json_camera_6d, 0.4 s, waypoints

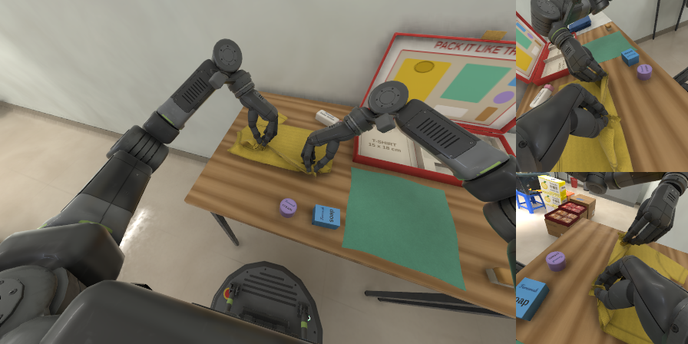R 162 -13 495, -11 83 54, -94 -25 21, 0, tips 18 44 123, 22 59 126, 4 55 124, -12 52 122, -28 53 109. L 9 -93 516, -6 78 62, -97 -19 15, 0, tips 15 -44 122, 18 -58 126, 3 -53 124, -12 -49 122, -27 -51 109. Base. Camera 455, -4 -55 -83
{"right": {"position": [0.162, -0.013, 0.495], "rotation": [-0.310, 0.490, -0.815, -0.945, -0.255, 0.206], "gripper": 0.000, "thumb": [0.018, 0.044, 0.123], "index": [0.022, 0.059, 0.126], "middle": [0.004, 0.055, 0.124], "ring": [-0.012, 0.052, 0.122], "little": [-0.028, 0.053, 0.109]}, "left": {"position": [0.009, -0.093, 0.516], "rotation": [-0.237, 0.596, -0.768, -0.970, -0.191, 0.151], "gripper": 0.000, "thumb": [0.015, -0.044, 0.122], "index": [0.018, -0.058, 0.126], "middle": [0.003, -0.053, 0.124], "ring": [-0.012, -0.049, 0.122], "little": [-0.027, -0.051, 0.109]}, "base": [0.000, 0.000, 0.000]}

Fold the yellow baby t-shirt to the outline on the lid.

{"right": {"position": [0.165, -0.016, 0.498], "rotation": [-0.307, 0.452, -0.838, -0.945, -0.252, 0.210], "gripper": 0.000, "thumb": [0.019, 0.069, 0.110], "index": [0.020, 0.040, 0.119], "middle": [0.005, 0.050, 0.122], "ring": [-0.012, 0.052, 0.122], "little": [-0.027, 0.053, 0.109]}, "left": {"position": [0.013, -0.101, 0.526], "rotation": [-0.243, 0.572, -0.784, -0.968, -0.199, 0.154], "gripper": 0.000, "thumb": [0.019, -0.069, 0.110], "index": [0.019, -0.037, 0.118], "middle": [0.004, -0.047, 0.121], "ring": [-0.012, -0.050, 0.122], "little": [-0.027, -0.052, 0.109]}, "base": [0.000, 0.000, 0.000]}
